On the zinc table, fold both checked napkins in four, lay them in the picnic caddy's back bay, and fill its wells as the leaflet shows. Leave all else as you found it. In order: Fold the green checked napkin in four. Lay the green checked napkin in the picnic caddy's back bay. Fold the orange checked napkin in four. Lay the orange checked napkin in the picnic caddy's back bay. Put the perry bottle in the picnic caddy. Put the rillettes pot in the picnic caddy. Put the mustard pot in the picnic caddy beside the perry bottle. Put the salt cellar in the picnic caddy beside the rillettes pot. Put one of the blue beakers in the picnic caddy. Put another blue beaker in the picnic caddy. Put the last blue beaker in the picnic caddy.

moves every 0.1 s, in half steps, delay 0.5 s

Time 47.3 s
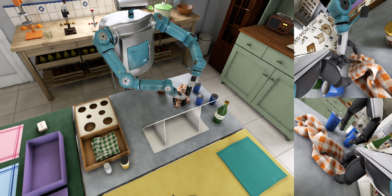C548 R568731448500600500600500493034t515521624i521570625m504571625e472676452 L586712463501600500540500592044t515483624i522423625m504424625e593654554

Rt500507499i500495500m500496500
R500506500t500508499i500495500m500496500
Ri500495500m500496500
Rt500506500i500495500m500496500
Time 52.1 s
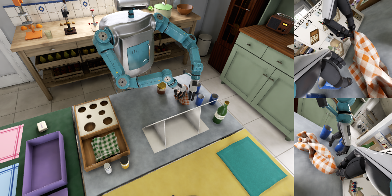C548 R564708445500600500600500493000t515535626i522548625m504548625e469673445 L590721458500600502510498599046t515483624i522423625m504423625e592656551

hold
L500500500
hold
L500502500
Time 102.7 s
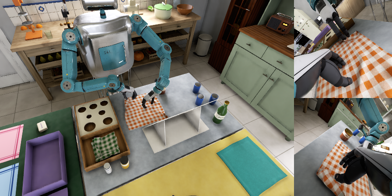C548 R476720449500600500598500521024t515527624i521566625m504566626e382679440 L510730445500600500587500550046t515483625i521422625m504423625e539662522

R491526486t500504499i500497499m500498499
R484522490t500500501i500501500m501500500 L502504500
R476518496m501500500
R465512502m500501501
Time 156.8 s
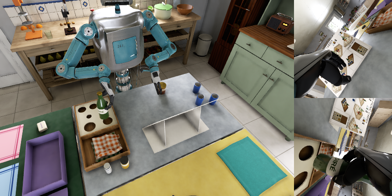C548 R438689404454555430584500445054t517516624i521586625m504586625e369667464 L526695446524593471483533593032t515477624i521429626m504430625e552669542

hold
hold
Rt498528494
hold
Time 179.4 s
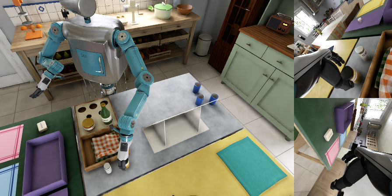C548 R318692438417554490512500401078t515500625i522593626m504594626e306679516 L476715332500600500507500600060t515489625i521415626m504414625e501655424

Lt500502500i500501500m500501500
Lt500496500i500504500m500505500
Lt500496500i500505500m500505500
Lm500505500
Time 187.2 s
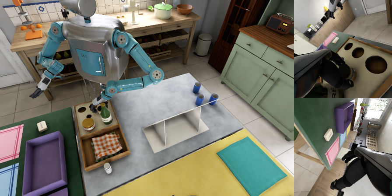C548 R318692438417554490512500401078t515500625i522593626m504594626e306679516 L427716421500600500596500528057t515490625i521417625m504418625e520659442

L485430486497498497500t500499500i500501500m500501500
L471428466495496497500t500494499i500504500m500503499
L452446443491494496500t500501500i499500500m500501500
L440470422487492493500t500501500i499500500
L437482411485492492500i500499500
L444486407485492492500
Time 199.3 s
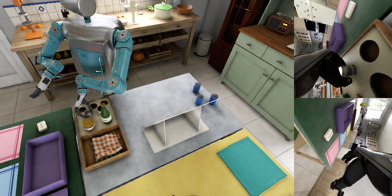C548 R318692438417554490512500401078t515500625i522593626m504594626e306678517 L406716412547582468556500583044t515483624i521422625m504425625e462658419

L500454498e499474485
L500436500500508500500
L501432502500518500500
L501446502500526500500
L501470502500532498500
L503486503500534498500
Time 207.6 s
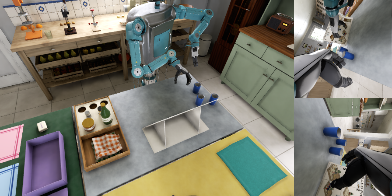C548 R574697471489568428599503488073t515503625i521591626m504591626e491684487 L613697534530594481519514597045t515483624i521423625m504423625e640633626

R566512524513486499500 L521502515498480518500
R547508517509490498500 L516502512499486514500
R525504508 L509502506
hold
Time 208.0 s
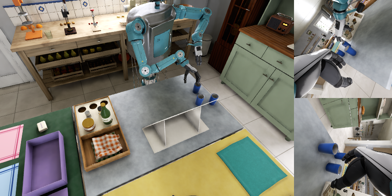C548 R597701479500577436600502503073t515503625i521591626m504591625e508683491 L619698539513598483496518598045t515483624i521423625m504423625e638633636

L500500500
hold
hold
hold
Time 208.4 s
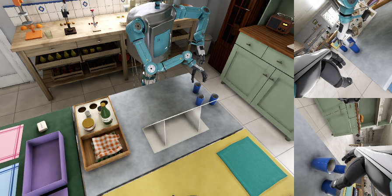C548 R609704484506581442599501511073t515503625i521591626m504591625e515681493 L622699542504598483482517597045t515483624i521423625m504423625e637632640

hold
L498498500
hold
R498500500
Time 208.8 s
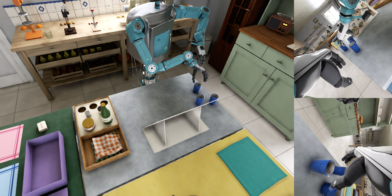C548 R610704484507582443599500511073t515503625i521591626m504591625e515681494 L623699543504598483481517597045t515483624i521423625m504423625e637632640

L500500498
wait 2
R500516502t500503500i500496500m500496500
R499534504
R499546506
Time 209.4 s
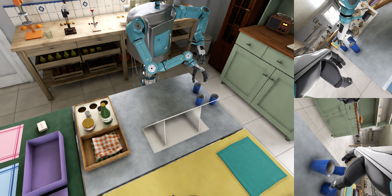C548 R610704484506582443599500511073t515503625i521591626m504591625e515681494 L622699542504598483481517597045t515483624i521423625m504423625e637632640

R499546504
R499544504t500508500i500495500m500497500
R499536504t500499500i500501500m499500500
R500522502t500505500i500496500m500498500
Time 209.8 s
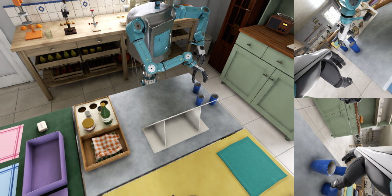C548 R610707485506582443599500511069t515505625i521588626m504588625e514682494 L622699542504598483481517597045t515483624i521423625m504423625e637632640

Rt500498500i500502500m500501500
hold
hold
Rt500503500i500496500m500495500
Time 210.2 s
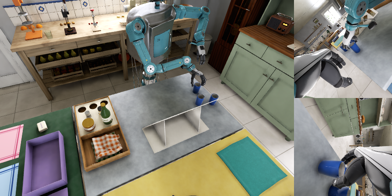C548 R610716485506582443599500511061t515509625i521585626m504586625e513684497 L622699542504598483481517597045t515483624i521423625m504423625e637632640

Rt500502500i500496500
Rt500503500i500496500m500495500
Rt500502500i500495500m500495500
Rm500495500
Rt500503500i500495500m500495500
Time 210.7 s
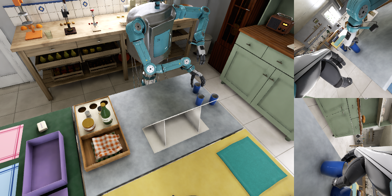C548 R610717486507582443599500511064t515508625i521587626m504587625e512684497 L622699542504598483481517597045t515483624i521423625m504423625e637632640

Ri500495500m500495500
Rt500504500i500495500m500495500
Rt500499500i500499500m500499500
Rt500510499i500494499m500498499
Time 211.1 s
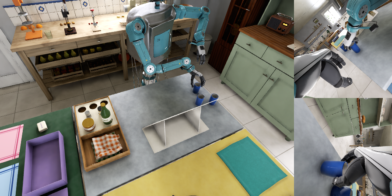C548 R610717486507582443599500511053t515511625i521580626m504579625e512684497 L622699542504598483481517597045t515483624i521423625m504423625e637632640

Rt501521496i500487497m500495498
Rt502529494i500482496m500492498
hold
Rt502529494i499480496m500488498
Rm500488497
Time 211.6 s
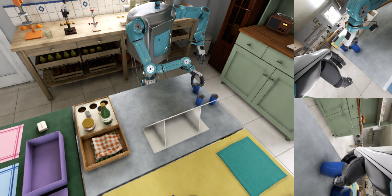C548 R610717485507582443599500511049t515511625i521577626m504575626e512684497 L622699542504598483481517597045t515483624i521423625m504423625e637632640

hold
hold
R500480500
R500456500
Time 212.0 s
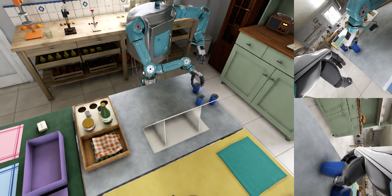C548 R610717485506582443599500511046t516514624i522576625m504575625e512684497 L622699542504598483481517597045t515483624i521423625m504423625e637632640

R500430500e513482480
R500414500
R500406500
R500408500
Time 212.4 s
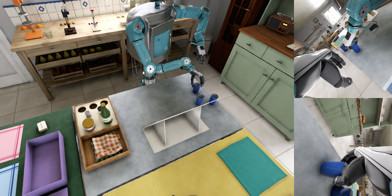C548 R610717486507582443599500511045t516514625i521575626m504574625e512684497 L622699542504598483481517597045t515483624i521423625m504423625e637632640

R500426500
R500448500
R500474500
R500490500
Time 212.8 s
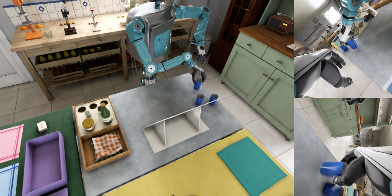C548 R609704485507582443599500511045t516514625i521575626m504574625e515681494 L622699542504598483481517597045t515483624i521423625m504423625e637632640

hold
hold
B500497496
B498489486
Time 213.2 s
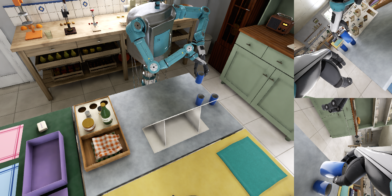C548 R609688486507582443599500511045t516514625i521575626m504574625e520676491 L622699542504598483481517597045t515483624i521423625m504423625e637632640

B496478472
B494467459
B492457447
B490450438
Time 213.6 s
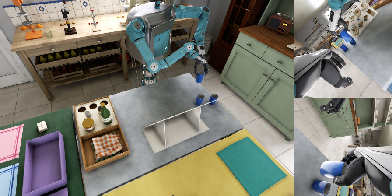C548 R609687485506582443599500511045t516514625i521575626m504574625e520676491 L622699542504598483481517597045t515483624i521423625m504423625e637632640

B488446431
B487444429
R500498502 B488444430
B489448433
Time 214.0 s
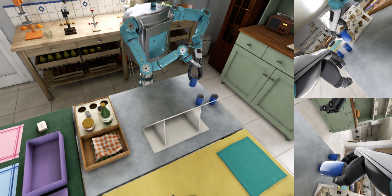C548 R586687467499582442600500499045t516514625i521575626m504574625e497676483 L605699521501598483493517598045t515483624i521423625m504423625e632632617

B490453440
B491460449
B494470461
B497481475
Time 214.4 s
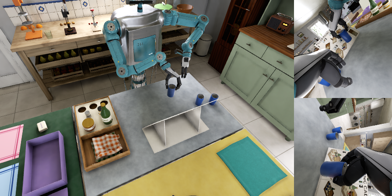C548 R537687441487582444597500478045t516514625i521575626m504574625e455676476 L568699490498599483514517597045t515483624i521423625m504423625e615632578

L506502501 B499492490
hold
hold
hold
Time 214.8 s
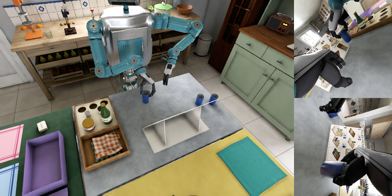C548 R498687429479582447593500462045t516514625i521575626m504574625e423676477 L537698473495599484530517594045t515483624i521423625m504423625e597632552

hold
hold
hold
R475500500500508500500
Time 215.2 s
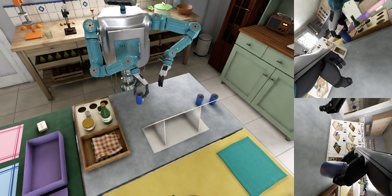C548 R495687428477582447592500461045t516514625i521575626m504574625e420676477 L534699471495598483531517593045t515483624i521423625m504423625e595632549

R447500498500514500500
R418500497500522500500
R402500498500528500500e438508502
R392500495500532500500e434506503
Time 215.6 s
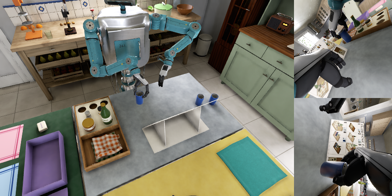C548 R495687428477582447592500461045t516514625i521575626m504574625e420676477 L534699471495598483531517593045t515483624i521423625m504423625e595632549

R390500495500534500500e437508508
R388500496501534502500
R388500496501534502500
R388500496500534502500
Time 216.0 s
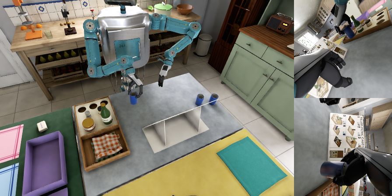C548 R482687428472582450587500450045t516514625i521575626m504574625e414678478 L534699471495598483531517593045t515483624i521423625m504423625e595632549

R388500494500534500500
R388500494500534500500
R388500496500534502500
R390500497500534502500
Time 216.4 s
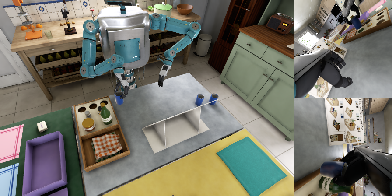C548 R458687428461582458572500431045t516514625i521575626m504574625e400680480 L534699471495598483531517593045t515483624i521423625m504423625e595632549

R390500495502534500500
R388500494502534500500t501530493i499481495m501489496
R388500494500534502500e439480523
R388500494500534502500
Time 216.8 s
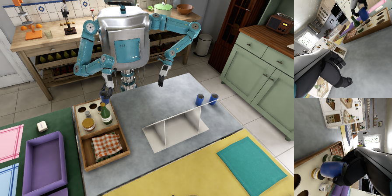C548 R434687427452582469553499415045t516514625i521575626m504574625e387680484 L534699471495598483531517593045t515483624i521423625m504423625e595632549

R394502496500530500500
R420522498500522500500
R453542499500514502500
R480554499
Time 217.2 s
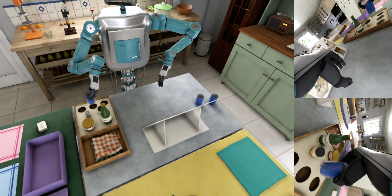C548 R411687427446582482531500405045t515513625i521575626m504573625e374679490 L534699471495598483531517593045t515483624i521423625m504423625e595632549

R494558499
R502556500500500500500
R502548500
R502528500
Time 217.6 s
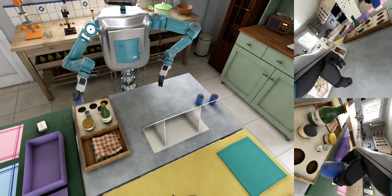C548 R390692426443582493512500401045t515513625i521574625m504573625e363676498 L534699471495598483531517593045t515483624i521423625m504423625e595632549

R500510500
hold
hold
hold
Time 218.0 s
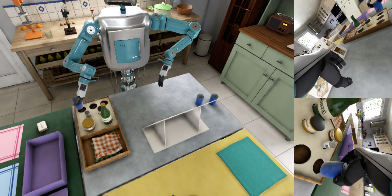C548 R390703426443582494511500401045t515513625i521574625m504573625e363678502 L534699471495598483531517593045t515483624i521423625m504423625e595632549

hold
R502498500
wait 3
R509504498
R513510497
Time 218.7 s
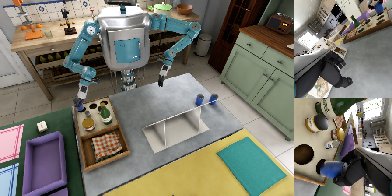C548 R390705426443582494511500401045t515513625i521574625m504573625e363678503 L534699471495598483531517593045t515483624i521423625m504423625e595632549

R511518496
R504522499
R500526500
R500528500
R500532500
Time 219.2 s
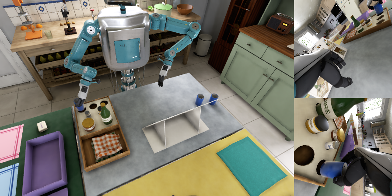C548 R391705426443582494511500401045t515513625i521574625m504573625e364679502 L534699471495598483531517593045t515483624i521423625m504423625e595632549

R500530500
R500520502
hold
hold
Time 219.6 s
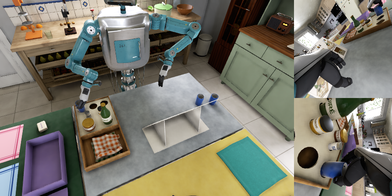C548 R392711426443582494511500401045t515513625i521574625m504573625e365680503 L534699471495598483531517593045t515483624i521423625m504423625e595632549

hold
Rt502523496i499486497m501492498
Rt501508499i500495499m500497499
Rt500499500i500501500m500501500
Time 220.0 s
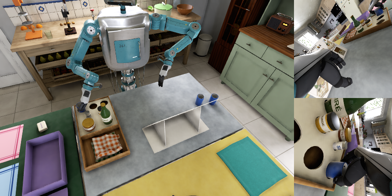C548 R392715426443582494511500401045t515513625i521574625m504573625e365681505 L534699471495598483531517593045t515483624i521423625m504423625e595632549

Rt500499500i500501500m500501500
Rt500499500i500502500m500502500
Rt500498500i500502500m500502500
Rt500496500i500506500m500507500
Rt500492500i500511500m500512500
Rt500495500i500509500m500510500
Rt500498500
Rt500501500
